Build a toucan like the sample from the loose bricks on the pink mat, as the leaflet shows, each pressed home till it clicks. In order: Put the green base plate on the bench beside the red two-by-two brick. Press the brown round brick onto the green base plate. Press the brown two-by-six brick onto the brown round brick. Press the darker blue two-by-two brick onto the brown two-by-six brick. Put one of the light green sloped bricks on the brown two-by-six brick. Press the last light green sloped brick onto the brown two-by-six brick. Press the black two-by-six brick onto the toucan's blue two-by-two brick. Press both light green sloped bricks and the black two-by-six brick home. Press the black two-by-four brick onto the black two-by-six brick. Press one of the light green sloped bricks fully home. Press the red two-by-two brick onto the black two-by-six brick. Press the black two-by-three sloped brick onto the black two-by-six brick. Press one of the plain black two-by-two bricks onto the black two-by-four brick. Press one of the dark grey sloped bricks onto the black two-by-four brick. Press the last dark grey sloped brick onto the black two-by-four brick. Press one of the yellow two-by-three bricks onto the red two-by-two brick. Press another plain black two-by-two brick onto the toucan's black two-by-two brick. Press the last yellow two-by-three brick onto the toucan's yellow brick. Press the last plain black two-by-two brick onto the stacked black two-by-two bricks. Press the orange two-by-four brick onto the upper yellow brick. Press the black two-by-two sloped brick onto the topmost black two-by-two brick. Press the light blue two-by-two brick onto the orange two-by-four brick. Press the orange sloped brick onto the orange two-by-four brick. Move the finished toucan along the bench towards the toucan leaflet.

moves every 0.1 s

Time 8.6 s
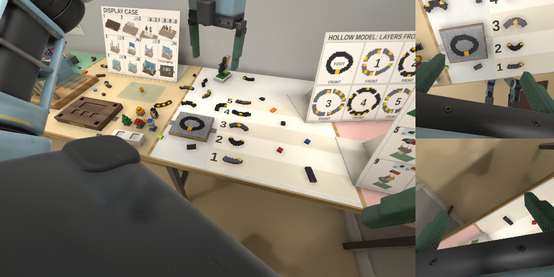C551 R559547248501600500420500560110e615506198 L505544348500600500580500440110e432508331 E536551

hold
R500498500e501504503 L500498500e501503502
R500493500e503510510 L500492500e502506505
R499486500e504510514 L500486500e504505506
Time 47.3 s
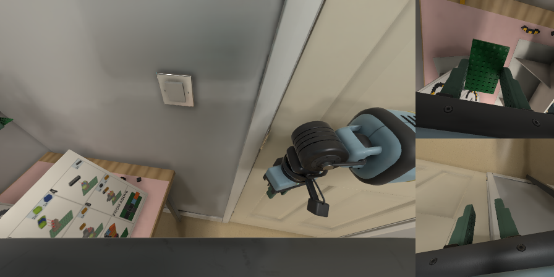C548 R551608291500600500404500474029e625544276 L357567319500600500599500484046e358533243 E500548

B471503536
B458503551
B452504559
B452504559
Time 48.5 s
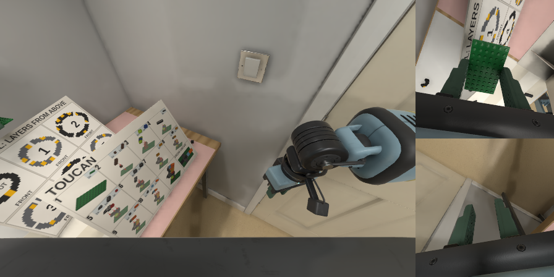C548 R551608291500600500404500474029e625544276 L357567318500600500599500484046e358533243 E500548

B458518562
B463515556
B472512543
B483507526
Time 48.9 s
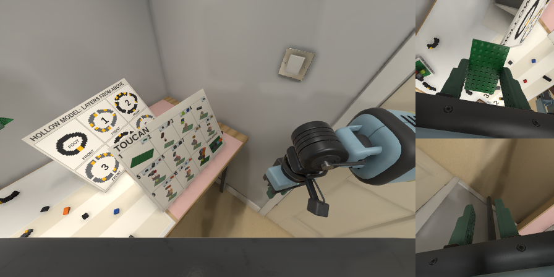C548 R551607291501600500403501474029e624544278 L357568319500600501599500484046e357533241 E500548

B493504512
B495506514
B490513529
B481521546
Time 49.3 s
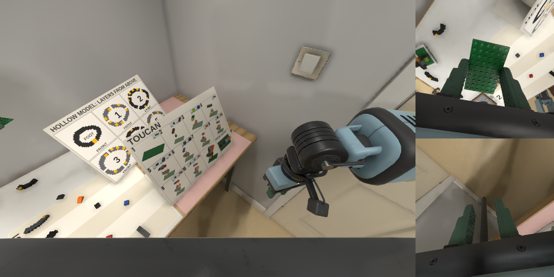C549 R550608290500600500404500474029e624544275 L357567318499600500599501484046e356533242 E500548

B475527558
B472529565
B472529565
B475526559
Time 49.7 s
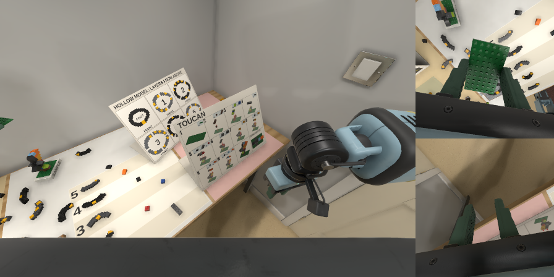C548 R551607291501600500404501474029e626544277 L357568319500600501599500484046e358533244 E500548

B480521548
B487515533
B494507516
B498504509
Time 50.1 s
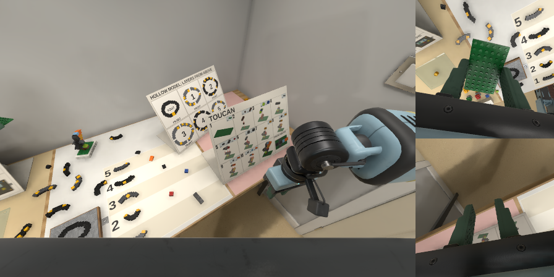C548 R551607291501600500403501474029e626544278 L358568319501600501599500484046e359533245 E500548

B498508516
B495516530
B491523544
B489529553
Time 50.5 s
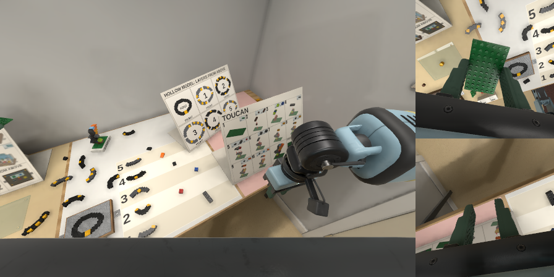C548 R550608291500600500404500474029e625544276 L357567318500600500599500484046e357533243 E500548

B488532559
B488532560
B489530558
B490527552
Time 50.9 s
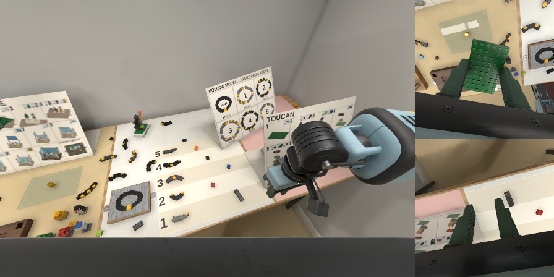C548 R551608291500600500404500474029e626544277 L357568319500600500599500484046e358533244 E500548

B492523543
B494517532
B497509518
hold
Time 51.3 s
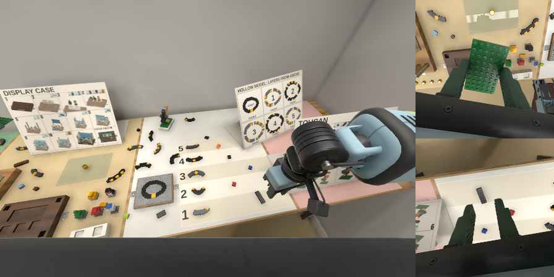C548 R551607291501600500403501474029e626544277 L358568319500600501599500484046e359533244 E500548

hold
hold
hold
hold
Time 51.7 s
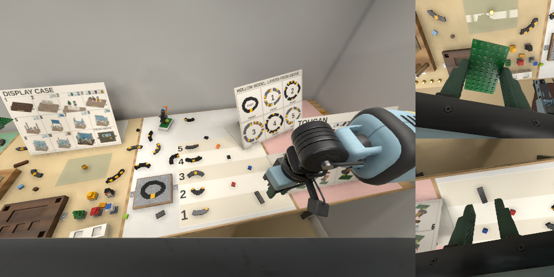C548 R551608291500600500404500474029e625544277 L357567319500600500599500484046e358533244 E500548

hold
hold
hold
L514505498500503500500
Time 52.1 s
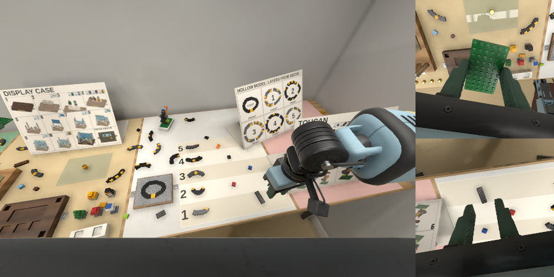C548 R551608291500600500404500474029e625544277 L357567319500600500599500484046e358533244 E500548

L529510496500506500500
L542513495500508500500
L549514494500510500500
L551516493500510500500
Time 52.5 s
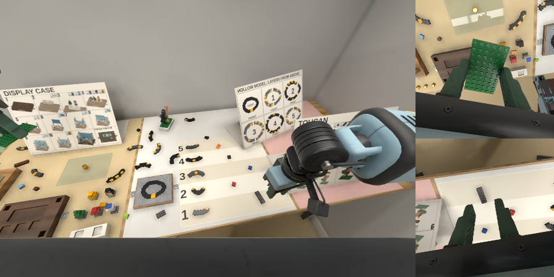C548 R551608291500600500404500474029e625544277 L374573317499600500596501473046e357535243 E500548

L551516494500510499500
L551516494500510499500e502496509
L551517494499510499500e505494513
L551516494500510499500e506494516
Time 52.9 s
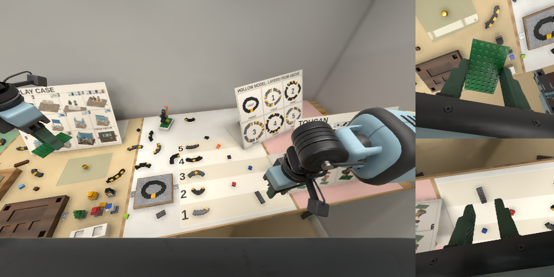C548 R551607291500600500404500474029e625544277 L396580314499600500591501459046e359534247 E500548

L551516493500511499500
L551516493500511500500
L551516494500510500500
L551516494500510500500
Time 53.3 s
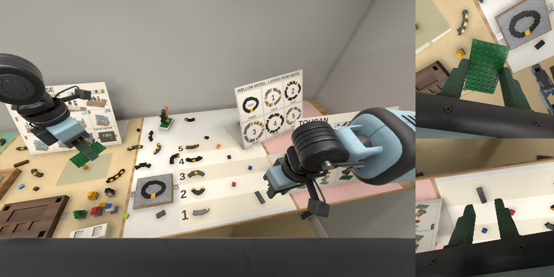C548 R551607291500600500404500474029e625544277 L418587311499600500583501445046e363532257 E500548

L551516494500510499500e520491532
L551516494500510499500
L550516494500510499500
L550517494500510500500
